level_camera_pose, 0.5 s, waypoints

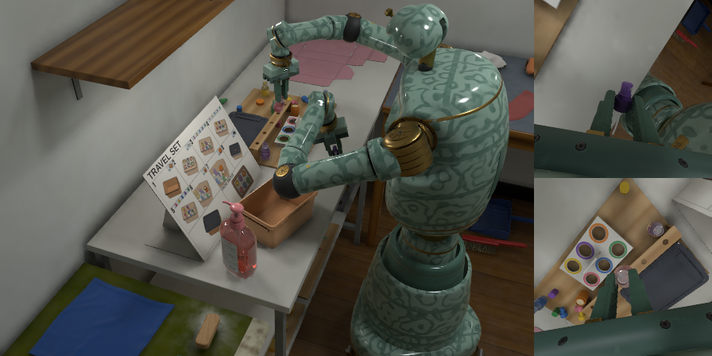R 32 912 1547, 1 100 -1, -81 0 -58, 16. L 202 1032 1409, 28 94 19, 96 -28 -2, 22. Base. Camera 1898, -1 63 78, 100 2 0
R508728637501600499419500442016 L550758602528594519596472498022 B500500500

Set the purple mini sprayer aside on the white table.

R508728637501600499419500442000 L548765604528596506596472501000
